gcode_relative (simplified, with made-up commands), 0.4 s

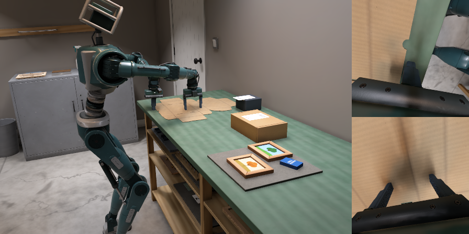R 555 1 15, 0 0 -100, 100 -6 0, 90. L 325 111 13, -7 0 -100, -100 6 7, 0. Base. Camera -167 -1751 560, 31 90 -30, 94 -34 -5

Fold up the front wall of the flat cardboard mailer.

T1 G91 G1 X0.0 Y0.0 Z-0.5 A0.0 B0.0 C0.0 S90.0
T2 G91 G1 X7.2 Y-0.2 Z14.9 A-0.4 B-0.8 C0.1 S0.0
